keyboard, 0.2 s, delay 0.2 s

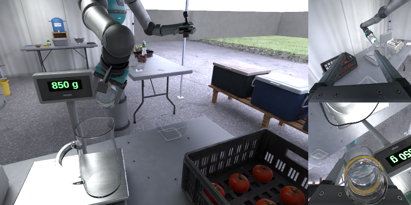R -153 231 532, -33 80 50, -90 -42 8, 61. L 153 73 1013, -28 7 -96, -95 8 29, 80. Camera 580, 0 43 90, 100 0 0

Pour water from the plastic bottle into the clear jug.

R> x3
